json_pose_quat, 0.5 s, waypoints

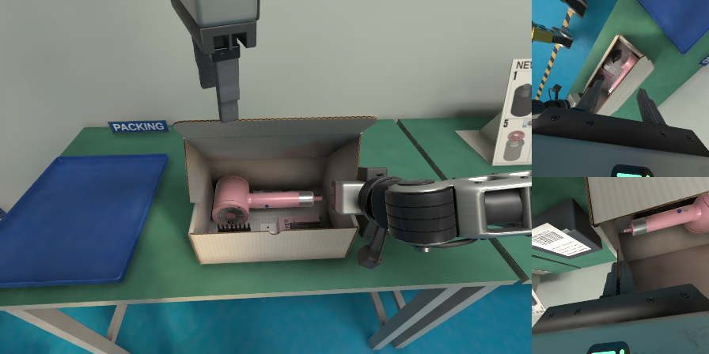R 438 -187 161, 77 -2 -64, 4 100 1, 3. L 405 31 377, 14 5 -99, 92 37 15, 61. Base. Head -4 44. Camera 122 -6 509, 72 -5 -69, -7 -100 0
{"right": {"position": [0.438, -0.187, 0.161], "rotation": [0.423, 0.020, 0.906, -0.002], "gripper": 0.003}, "left": {"position": [0.405, 0.031, 0.377], "rotation": [0.046, 0.558, 0.827, 0.058], "gripper": 0.061}, "base": [0.000, 0.000, 0.000], "head": [-0.069, 0.767]}

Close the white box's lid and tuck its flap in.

{"right": {"position": [0.438, -0.187, 0.159], "rotation": [0.418, 0.020, 0.908, -0.002], "gripper": 0.004}, "left": {"position": [0.462, -0.009, 0.341], "rotation": [0.015, 0.709, 0.705, 0.011], "gripper": 0.064}}
